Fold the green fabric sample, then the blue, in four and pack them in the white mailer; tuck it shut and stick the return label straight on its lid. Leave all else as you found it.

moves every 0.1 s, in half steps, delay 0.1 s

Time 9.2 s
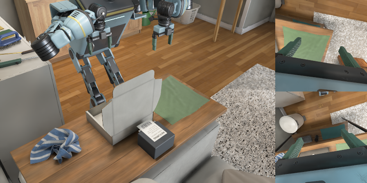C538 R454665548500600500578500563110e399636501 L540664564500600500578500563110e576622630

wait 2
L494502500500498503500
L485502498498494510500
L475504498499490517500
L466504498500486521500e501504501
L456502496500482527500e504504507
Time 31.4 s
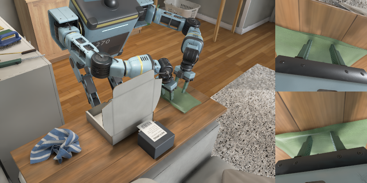C538 R548715513518597516434500575052e463653492 L566715530482597484566499425052e588657614

hold
hold
L500510500
R501510501
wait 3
R499510501501500501490 L500510500500500500490
R499510501501500501490 L500510500500500500490
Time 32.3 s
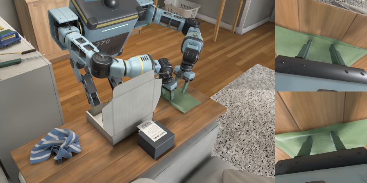C538 R548715514518597516434500575043e463653492 L566715530483597483566499425049e588657614

R500510500500502500490 L500510500501500501490
R500510500500502500490 L501510501503500500490
R499510499501500501490 L501510501501500499490
R500510497501500501490 L501510501500500500490
R499510499499500501490 L501510501501500501490
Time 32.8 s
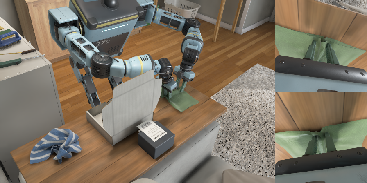C538 R548715514518597516434499575023e463653492 L566715530483597484566499425023e588657614

R499510499499500501490 L501510501501500501490
R500510500501500501493 L501510501500500500490
R500510500501500501493 L500510503500500500493
L501510501503500500494
L500510500503500500495
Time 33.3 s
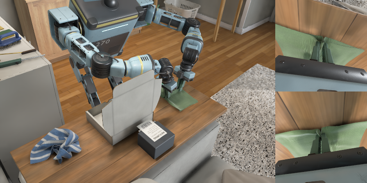C538 R548715513518597516434500575005e463653492 L566715530483597483566499425008e588657614

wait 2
R499510499
R499506499 L500508503
R497488500 L500488503500500500490
R494462500 L496462504
R484440500499500501495 L487438506498500504500
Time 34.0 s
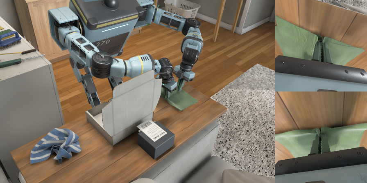C538 R548713514517597516434499575004e463651491 L566713530483597484566499425004e589655614

R471430507 L474428507497500505500
R463422509497502503500e475454474 L464422511495500507500
R455418510e475446474 L457418512495500507500
R451418511498502504500 L455416513494502508500
R450420510497502505500 L452418513494502508500e504470504
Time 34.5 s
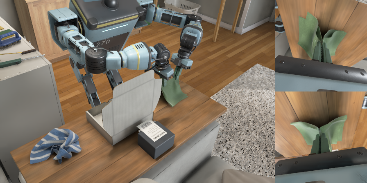C538 R538692516516598514435500576003e456639485 L557692532478595480566499425004e590649617

R449424505497500505500 L448422511497500508500e503466497
R443432502 L443430505497500508500
R432442496501500504500 L434442497498502507500
R426452488501502507500 L427452490501502507500
R416468481504502507500e435478472 L417464482502500506500
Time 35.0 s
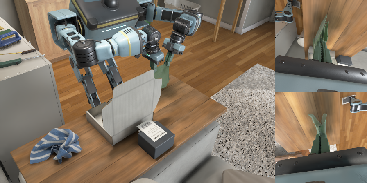C538 R524674518514598513435499576003e448630480 L543675534471593476565501424003e590643614

R408478475505500506500e422486470 L411476478504500504500
R401484470505500506500 L402484474505500506500
R399488467507500507500 L398490470505500506500e465486416
R397492465507500507500 L397492468507500505500e460482415
R399494464505500509500 L397492468507500505500e453482416
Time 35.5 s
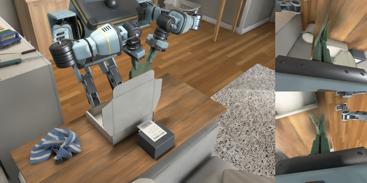C538 R499668512509598517436493576003e426628472 L518668528466592479565507424003e584639595

R403494466504500507500 L403494469505500506500
R407498467505498506500 L408498469504500504500
R414506464 L416504465503500503500
R423510461503500503500 L423510464503500503500
R431516462 L431518465
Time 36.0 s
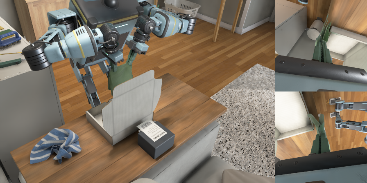C538 R472667502505598521435487575003e395632472 L490667518462591484565513425003e567636571

R437522462501500504500 L440522465e453500456
R441524461 L444524464
R443524463e432508520 L444526464
R444524461 L444526464
R446524463 L448524466
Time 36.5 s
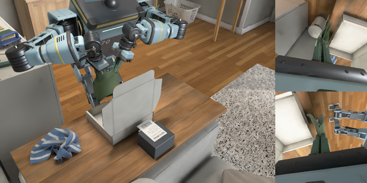C538 R457672494504597522436486575003e380635475 L475672509462591484564514425003e556637562

R466516477 L469516480
R489506491 L489506494
hold
hold
hold
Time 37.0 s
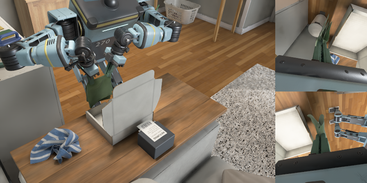C538 R449675489504597522436486575003e372636479 L468675505461591484565514425003e549638558

hold
R500500497
hold
hold
hold
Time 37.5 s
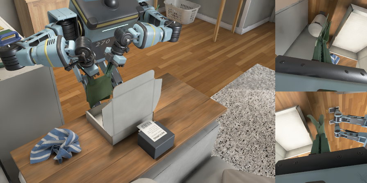C538 R449675489504597522436486575003e372636479 L468675504461591484565514425003e549638558

hold
hold
hold
hold
hold
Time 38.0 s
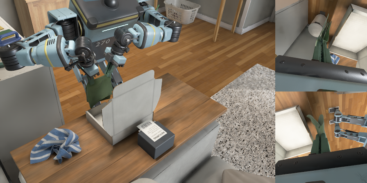C538 R449675489504597522436486575003e372636479 L468675504461591484565514425003e549638558

hold
hold
hold
R518506478496500498500 L521506481499500496500
R536510460495500497500 L536510463495502494500
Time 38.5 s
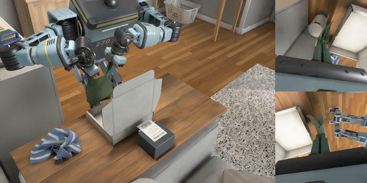C538 R449675489504597522436486575003e372636479 L468675504461591484565514425003e549638558

R543514452493500495500 L545514455495502494500
R543518452493500495500 L544516456495500494500
R540522454492502494500 L541522459495500494500
R537528457492500494500 L539528460493502493500
R535534458492500494500e522506491 L536534460493500493500e500506500
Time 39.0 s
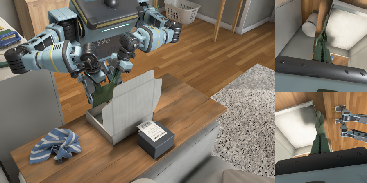C538 R459679478509598517435493576003e380638475 L478679493466592480565507424003e550640558

R534538460492500494500 L535538461493500493500
R534540460492500494500 L535540464493500493500
R532542461492500494500 L533540462492500494500
R532540461492500494500 L533540462492500494500
R532540464492500494500 L533540465493500493500
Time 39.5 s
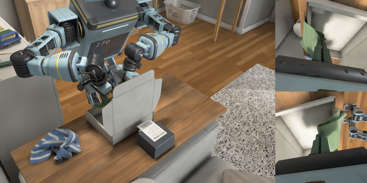C538 R468689467514598510435501576003e385641473 L487689483471592474565499424003e549643558

R530540465492500494500 L530540468493500493500
R527542468492502494500 L529540469492500494500
R527540468492500494500 L529540469492500494500
R526540469492500494500 L529540469493500493500
R526540469492500494500e517510498 L529538469492500491500
